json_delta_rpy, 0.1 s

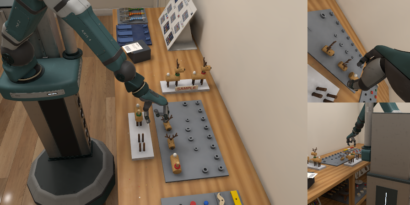R 307 510 972, 31 -3 -95, 6 100 -1, 31, tips 15 15 124, 15 79 126, 7 43 74. Base. Camera 940 401 1707, -70 11 -71, 13 99 2

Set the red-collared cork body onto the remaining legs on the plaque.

{"arm": {"position": {"x": 19.0, "y": 9.6, "z": -3.7}, "rotation": {"roll": 0.2, "pitch": -0.9, "yaw": -0.2}}}
